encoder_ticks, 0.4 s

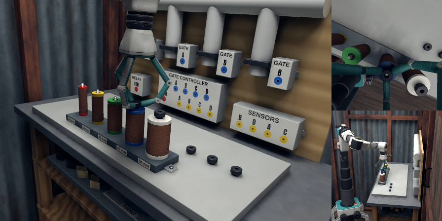R joints 24 93 -43 137 78 -75 168, 351 -413 970, 0 1 -100, -52 -85 -1, 20, tips 0 -16 166, 14 9 167, -14 8 167. Torso joints 465. Base. Camera -221 -640 1196, 91 24 -32, 28 -96 7
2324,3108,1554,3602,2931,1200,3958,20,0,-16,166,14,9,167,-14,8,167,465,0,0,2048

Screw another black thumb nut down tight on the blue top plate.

2322,3107,1559,3600,2935,1197,3760,24,0,-19,166,15,9,167,-17,9,167,465,0,0,2048
